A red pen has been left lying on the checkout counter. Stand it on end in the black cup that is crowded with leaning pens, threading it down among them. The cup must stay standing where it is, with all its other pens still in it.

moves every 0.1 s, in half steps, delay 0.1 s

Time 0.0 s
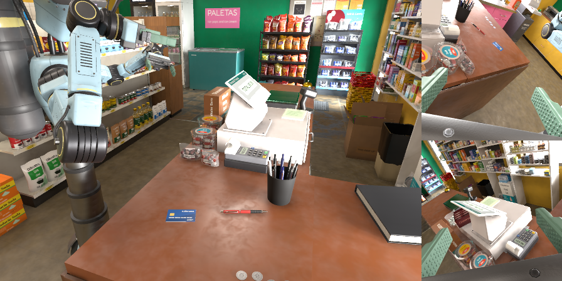C524 R463512455583524551549512414110e420564390 L438555574531535412415469457110e356571637

hold
R508504497
R517508493
R537522483496504506500
R556538474491510513494
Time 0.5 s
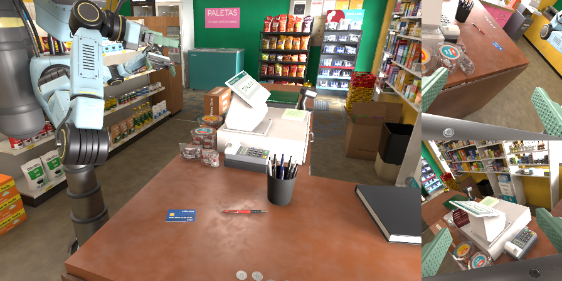C524 R466513454583524551549512414110e421565390 L438555574531535412415469457110e356571637

R567560461487520519500
R570580448482528527488
R566592443483534533500
R558598441485540535489
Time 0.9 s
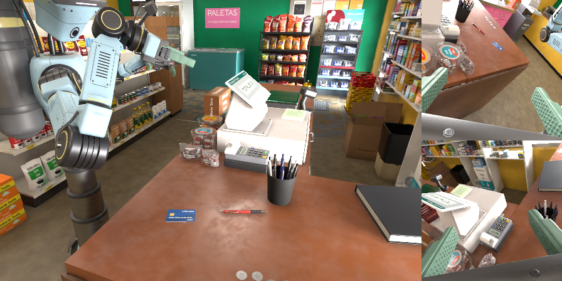C524 R481528445584544533532510406092e420568390 L438555574531535412415469457110e356571637

R548602442487544535500
R540602443491546533488
R534604445494544529500
R530606447498538526491
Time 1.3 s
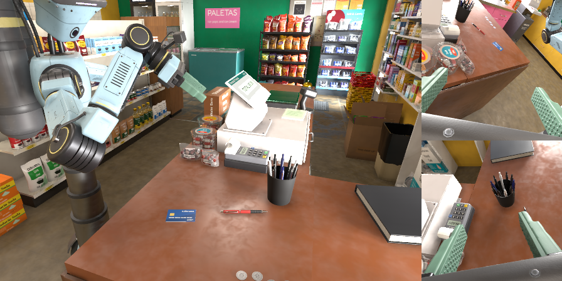C524 R491550432575566502498506400069e417567389 L438555574531535412415469457110e356571637

R526608450500528522500
R524610454499518518496e480540504
R523610458499508514500
R523610460499502508500
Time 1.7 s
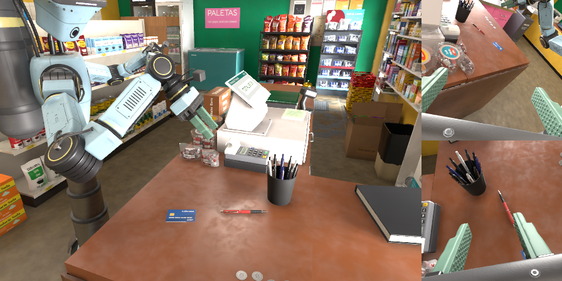C524 R497575421563577489479503402056e414574389 L438555574531535412415469457110e356571637

R523610464498496500500
R521610466496490494500
R522610470495484488500
R522610476497478486500
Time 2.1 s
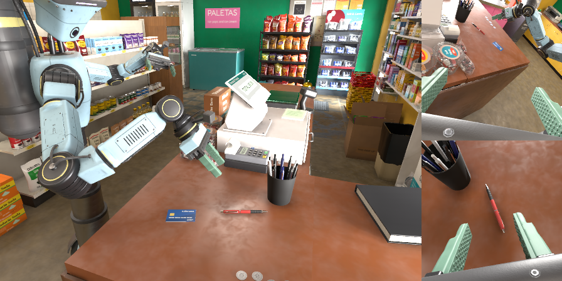C524 R502600413563577490484501401056e406587392 L438555574531535412415469457110e356571637

R519598484499478488500
R515580491499484492500
R512558497500492494500
R508538499500496498500
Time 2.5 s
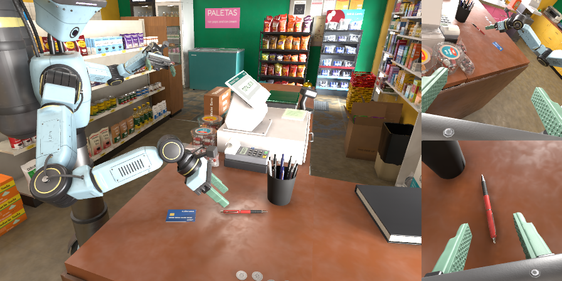C524 R505620410569572498497500400056e396596395 L438555574531535412415469457110e356571637

R504518500
hold
hold
R500500502500500500497
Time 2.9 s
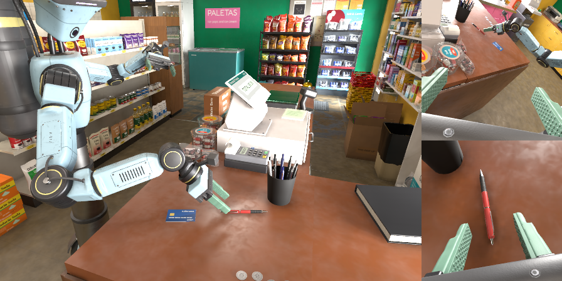C524 R506623410570572499499500400056e396598396 L438555574531535412415469457110e356571637

R500504502
R502506500500500500496
R502508500
R502510502500500500495
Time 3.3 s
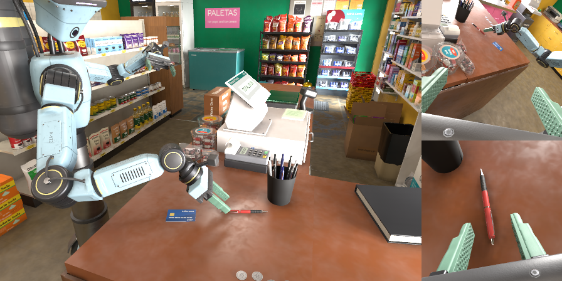C524 R506624410570572499499500400049e396598396 L438555574531535412415469457110e356571637

R504510504
R504510504500500500495
R504510504
R502510504500500500495
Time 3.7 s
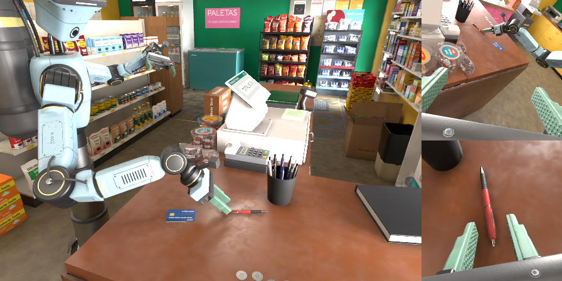C524 R507627411570572499499500400039e396599397 L438555574531535412415469457110e356571637

R502508504
R504510502
R504510502
R502510502
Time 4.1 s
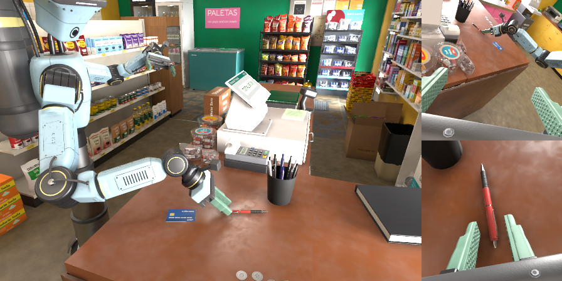C524 R508629411570572499499500400034e397600397 L438555574531535412415469457110e356571637

R500508502
R500508500
R500506500
R500506500
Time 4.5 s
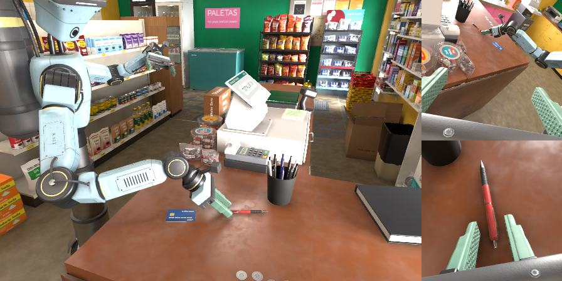C524 R508631412570572499499500400034e397600398 L438555574531535412415469457110e356571637

R500506500
R500506500
R500508500
R500500500
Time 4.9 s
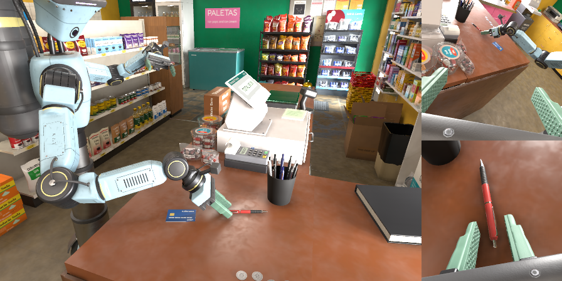C524 R508631412570571499499500400034e397601398 L438555574531535412415469457110e356571637

hold
hold
hold
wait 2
R500500500500500500466
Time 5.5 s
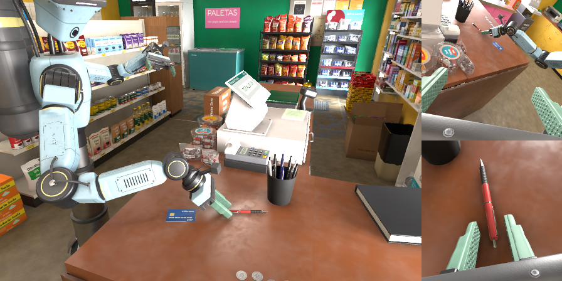C524 R508631412570572499499500400034e397601398 L438555574531535412415469457110e356571637

hold
hold
hold
hold
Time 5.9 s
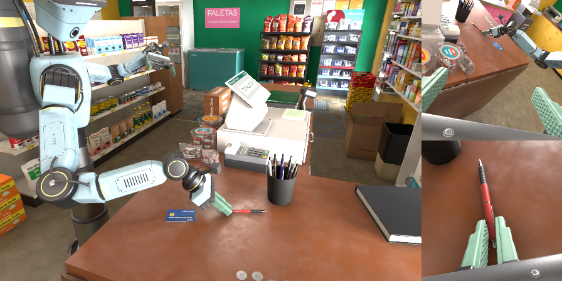C524 R508631412570572499499500400011e397601398 L438555574531535412415469457110e356571637

R502490500
R502478500502502500500
R502454500508508499500
R504430502518516499500
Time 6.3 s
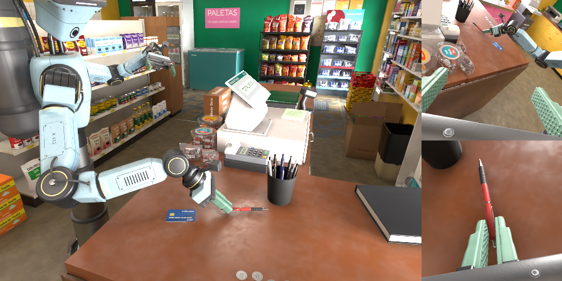C524 R508628412570572499497501400011e397600398 L438555574531535412415469457110e356571637

R508418501530526502500
R510416501540536503500
R514420503546540502500
R516424505546540502500
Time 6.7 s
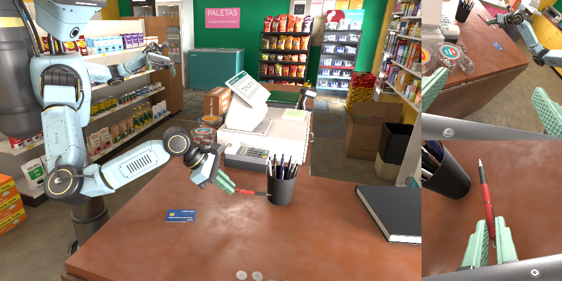C524 R510610412569572502475526407011e402599399 L438555574531535412415469457110e356571637

R521430506544540503500
R525432506544540505500
R527436508546540504500
R527440510546540504500
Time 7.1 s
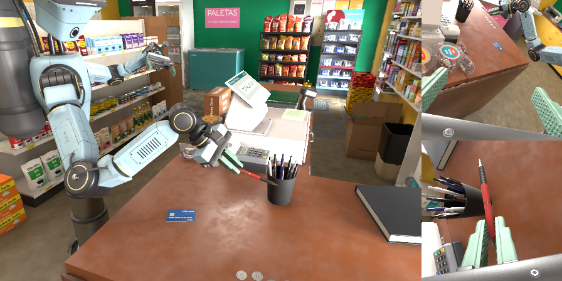C524 R515595413569572506449554433011e413597403 L438555574531535412415469457110e356571637

R529446510545542507500
R531448510545542507500
R533450511545542507500
R535454515545540509500
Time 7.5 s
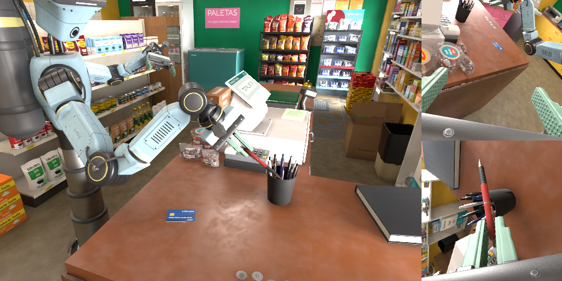C524 R521583416568573510431568474011e425592408 L438555574532535412415469457110e356571637

R535460515545540509500e544464519
R535464515545542509500e537460511
R537466515545542509500e535458511
R537468517543542511500e538462523
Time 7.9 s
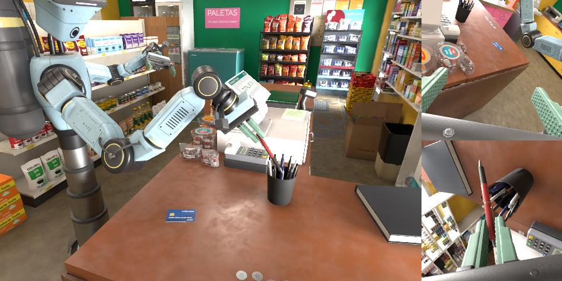C524 R529574419566574514425563520011e436584413 L438555574532535412415469457110e356571637

R539472517543542511500e534462521
R540476519543542511500e532462524
R539478517543542511500e532462528
R540482519543542513500e528462526
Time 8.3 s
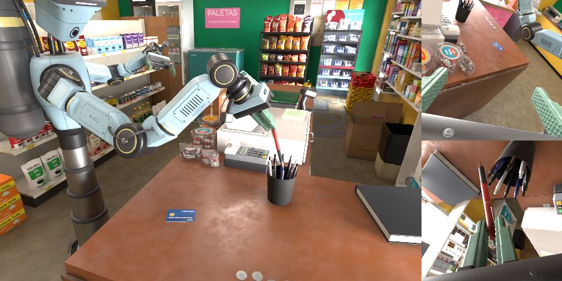C524 R538568423565574517434544561011e443575418 L438555574532535412415469457110e356571637

R539486517543542513500
R537488517543542513500
R535490517537536511500
R531494514529528510500
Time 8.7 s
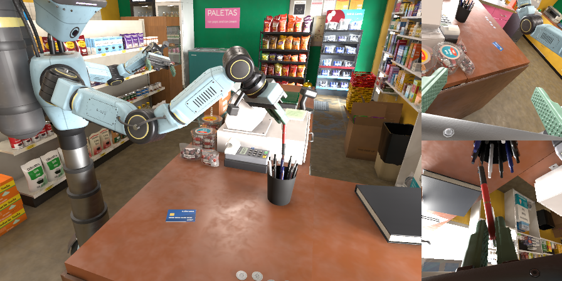C524 R546565427563575521455513588011e450567425 L438555574532535412415469457110e356571637

R525496510519520507500
R521498508510510503500
R512498505504504502500
R504500502
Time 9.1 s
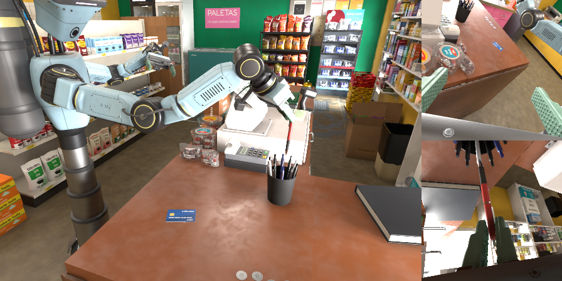C524 R551564429562575523465500594011e453561430 L438555574531535412415469457110e356571637

hold
hold
R500510500
R502526502
R502554502
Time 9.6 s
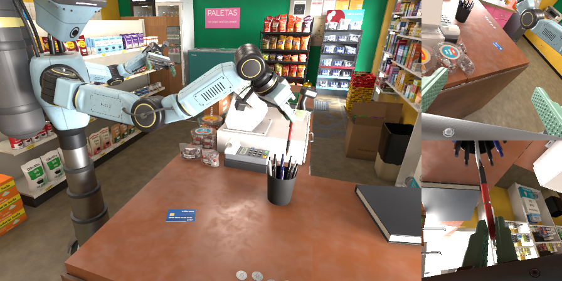C524 R552565429562575523466500594011e453560430 L438555574531535412415469457110e356571637

R502576504500500498500
R502584502
R502584502
R502584502
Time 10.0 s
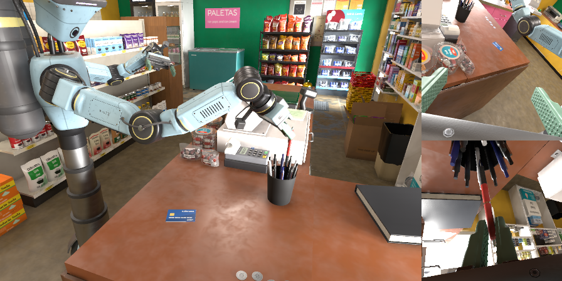C524 R552580430563574523466500594011e451570429 L438555574531535412415469457110e356571637

R502582500
R502570500
R500554500
R500536500
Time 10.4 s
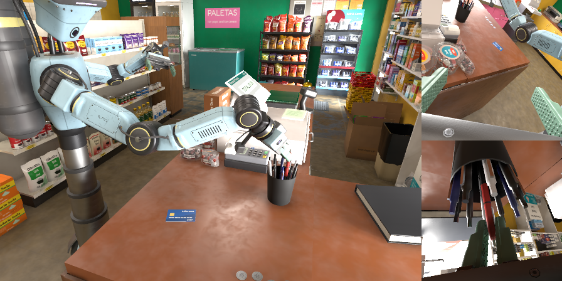C524 R553597430563574523466500594011e447578429 L438555574531535412415469457110e356571637

R500522500
R500510500
hold
hold
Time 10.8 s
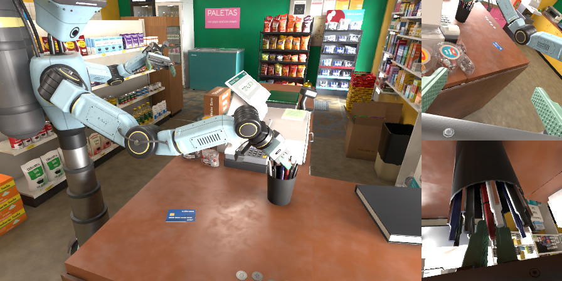C524 R553603430563574523466500594011e446581429 L438555574531535412415469457110e356571637

R500500500500500500510
hold
hold
hold
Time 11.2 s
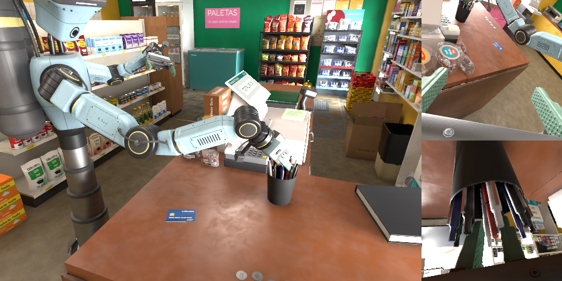C524 R553603430563574523466500594021e446581429 L438555574531535412415469457110e356571637

R498498500
R494490498e500504502
R490478497500500500503
R481458493
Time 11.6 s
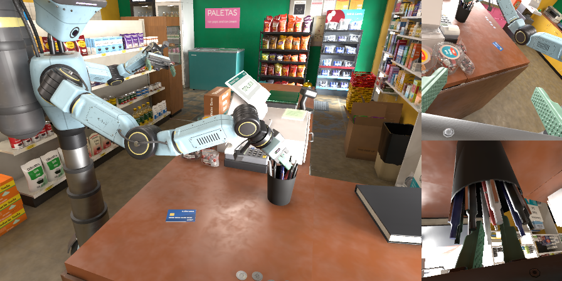C524 R552601430563574523466500594022e446581429 L438555574531535412415469457110e356571637

R473440488500500500531
R465426487
R461420487500500502540
R463422489500500502538
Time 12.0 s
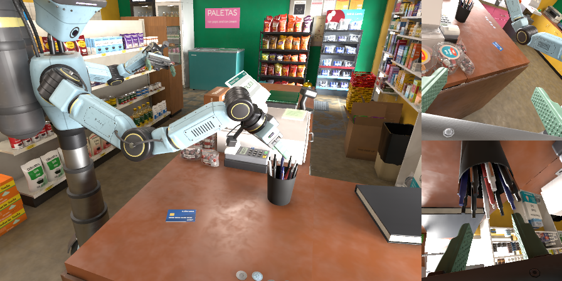C524 R545588427563574522466500594059e445581425 L438555574531535412415469457110e356571637

R469430488500500500540
R477450492500500500529
R485468493
R492484499
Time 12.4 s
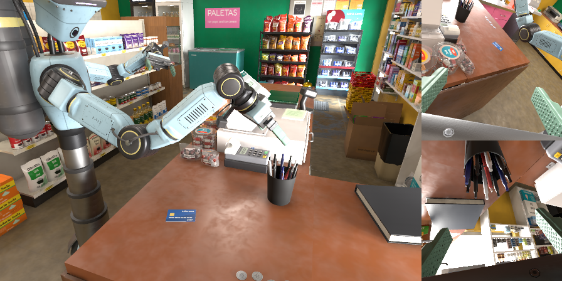C524 R539574425563575522466500594110e444577421 L438555574531535412415469457110e356571637

hold
hold
hold
hold
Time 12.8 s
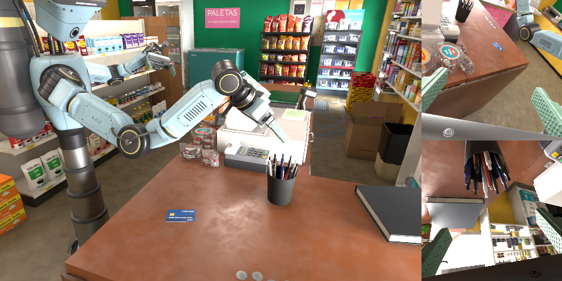C524 R539573425563575522466500594110e444577421 L438555574531535412415469457110e356571637

hold
hold
hold
hold
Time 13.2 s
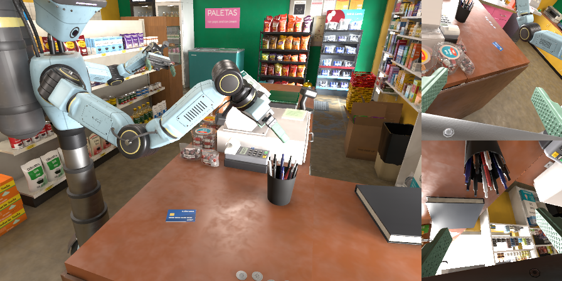C524 R539573425563575522466500594110e444577421 L438555574531535412415469457110e356571637

hold
hold
hold
hold
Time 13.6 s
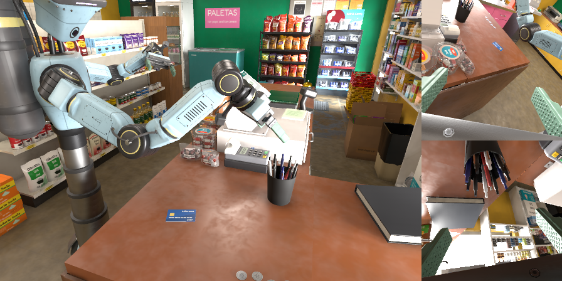C524 R539573425563575522466500594110e444577421 L438555574531535412415469457110e356571637

done
